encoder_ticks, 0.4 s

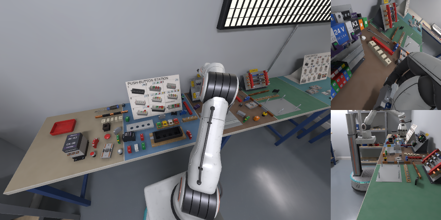R joints 33 36 78 -57 61 64, 609 -477 981, 0 0 -100, -2 -100 0, 31, tips 21 32 176, 21 104 178, 9 63 90, -14 60 80, -31 60 72. Torso joints 518. Base. Head -19 45. Camera 19 128 1588, 67 -23 -71, -32 -95 0
2422,2456,2935,1399,2744,2771,31,21,32,176,21,104,178,9,63,90,-14,60,80,-31,60,72,518,0,0,2048,1833,2559

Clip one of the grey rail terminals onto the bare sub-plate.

2493,2367,3072,1613,2454,2465,16,22,42,175,23,94,176,9,64,89,-15,61,79,-31,60,72,518,0,0,2048,1835,2559
